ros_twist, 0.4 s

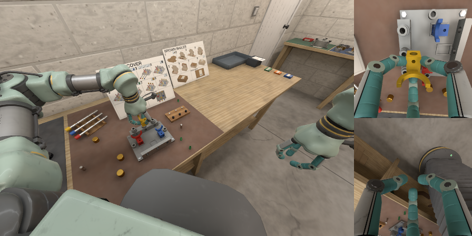R 375 -299 992, 0 0 -100, -88 47 0, 23, tips 0 -20 147, 16 10 146, -16 9 146. L 440 290 940, 11 -1 -99, -18 -98 -1, 25, tips 0 22 146, 18 -10 146, -16 -9 145. Base. Head 15 46. Camera 103 21 1374, 67 18 -72, 26 -97 0

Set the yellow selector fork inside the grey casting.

right_twist: {linear: {x: 0.000, y: 0.000, z: 0.000}, angular: {x: 0.00, y: 0.00, z: 0.00}}
right_gripper: {position: 0.023}
right_thumb: {thumb_x: 0.000, thumb_y: 0.000, thumb_z: 0.000}
right_index: {index_x: 0.000, index_y: 0.000, index_z: 0.000}
right_middle: {middle_x: 0.000, middle_y: 0.000, middle_z: 0.000}
left_twist: {linear: {x: -0.078, y: -0.101, z: -0.004}, angular: {x: 0.23, y: -0.09, z: -1.63}}
left_gripper: {position: 0.010}
left_thumb: {thumb_x: 0.000, thumb_y: -0.002, thumb_z: -0.001}
left_index: {index_x: 0.000, index_y: 0.000, index_z: 0.000}
left_middle: {middle_x: -0.003, middle_y: -0.002, middle_z: 0.002}
cmd_vel: {linear: {x: 0.000, y: 0.000}, angular: {z: 0.000}}
head: {pan: 0.00, tilt: 0.00}
